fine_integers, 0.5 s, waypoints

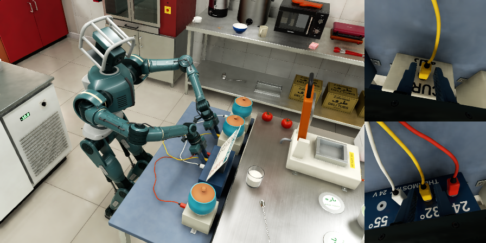R 618 -61 54, 50 -1 -87, 3 100 0, 32. L 624 156 53, 50 -1 -87, 3 100 0, 32. Base. Camera 839 -1086 1183, -26 72 -64, 93 37 4
61843,-6108,5355,405,26207,-99,3169,62389,15647,5311,434,26162,-68,3172,0,0,0

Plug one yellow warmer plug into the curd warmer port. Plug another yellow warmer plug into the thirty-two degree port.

60286,-6039,7687,404,26171,-137,3256,60779,15682,7622,427,26158,-66,3172,7,-10,-1
